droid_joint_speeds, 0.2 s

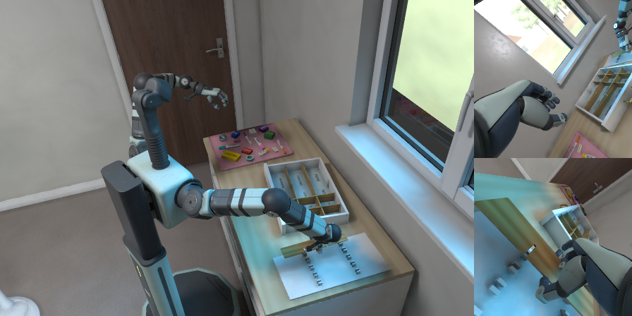R joints 137 56 -21 84 -19 -49 -106, 407 -463 810, 0 0 -100, 41 91 0, 30, tips 13 10 91, 13 69 91, 5 36 55, -8 35 49. L joints 161 10 -31 99 -73 -20 -30, 502 202 1153, 24 -37 -90, -56 70 -44, 20, tips 13 -23 105, 18 -56 106, 4 -56 105, -10 -56 102. Torso joints 670. Base. Camera -380 -1086 2025, 47 64 -60, 76 -64 -9

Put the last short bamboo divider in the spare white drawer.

[0.45, -0.19, -0.23, 0.24, 0.02, -0.08, 0.13, 0.81, 0.000, 0.000, 0.000, 0.000, 0.000, 0.000, 0.000, 0.000, 0.000, 0.000, 0.005, -0.006, 0.00, 0.00, 0.00, 0.00, 0.00, 0.00, 0.00, 0.74, 0.000, 0.000, 0.000, 0.000, 0.000, 0.000, 0.000, 0.000, 0.000, 0.000, 0.000, 0.000, 0.000, 0.000, 0.000, 0.00]
